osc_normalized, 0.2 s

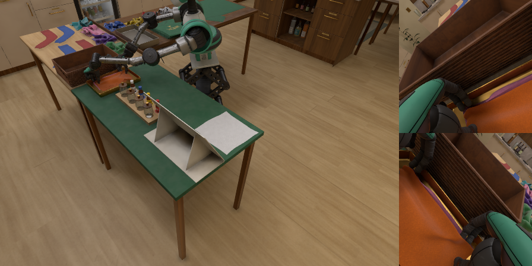R 551 38 848, -1 0 -100, 82 -57 -1, 30, tips 15 24 124, 23 69 126, 6 68 125, -10 41 65, -21 39 60. L 716 152 852, -1 -1 -100, -70 71 0, 31, tips 15 -24 124, 24 -70 125, 6 -69 125, -10 -40 66, -21 -39 59. Base. Camera 219 1700 1792, -10 -72 -69, -99 12 2

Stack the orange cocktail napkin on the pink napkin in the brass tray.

[-0.006, 0.004, -0.001, 0.000, 0.000, 0.000, 0.30, 0.000, 0.000, 0.000, 0.000, 0.000, 0.000, 0.000, 0.009, -0.002, 0.000, 0.000, 0.000, 0.000, 0.000, 0.000, -0.009, 0.012, 0.001, 0.000, 0.000, 0.000, 0.30, 0.000, 0.000, 0.000, 0.000, 0.000, 0.000, 0.003, -0.007, -0.001, 0.000, 0.000, 0.000, 0.000, 0.000, 0.000, 0.000, 0.000, 0.000]
